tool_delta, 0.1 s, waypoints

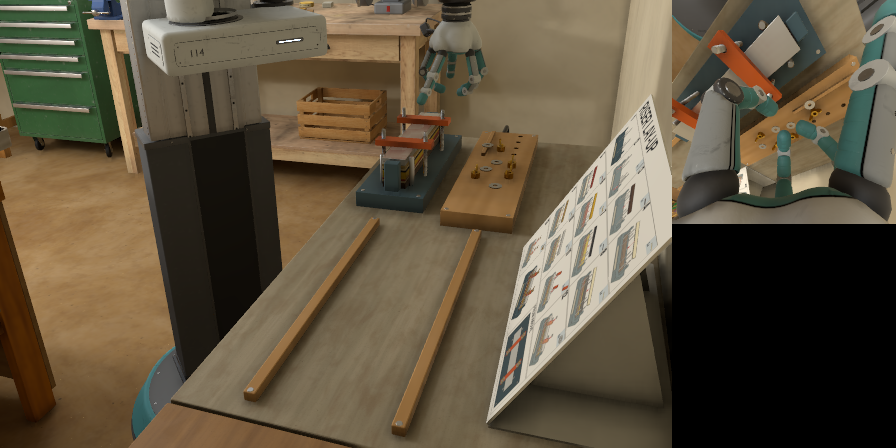R 229 369 1355, 0 100 0, 92 0 -40, 31, tips 0 -25 133, 111 -36 131, 13 18 133, -13 19 133, -111 -36 131. Camera 491, -2 44 90, 100 5 0

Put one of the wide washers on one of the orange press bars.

R503509501500500527497t500502500i501500499m500500500r501498499l498499498
